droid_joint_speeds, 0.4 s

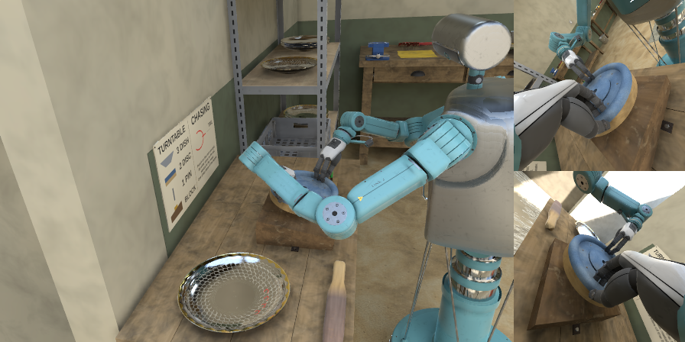R joints 60 8 -55 92 62 -62 -26, 490 113 145, 15 24 -96, 7 97 25, 15, tips 15 36 124, 24 66 125, 6 67 125. L joints 50 47 -16 84 94 -99 -77, 508 322 161, 13 -10 -99, 7 99 -9, 15, tips 14 -33 124, 23 -63 125, 4 -63 126. Torso joints 243. Base. Camera -184 1198 811, 60 -66 -44, -76 -65 -6

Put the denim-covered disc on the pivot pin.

[-0.06, -0.01, -0.03, -0.01, -0.05, 0.07, -0.03, 1.00, 0.000, 0.000, 0.000, 0.000, 0.000, 0.000, 0.000, 0.000, 0.000, -0.08, 0.02, 0.02, 0.01, -0.01, 0.04, -0.07, 1.00, 0.000, 0.000, 0.000, 0.000, 0.000, 0.000, 0.000, 0.000, 0.000, 0.000, 0.000, 0.000, 0.000]
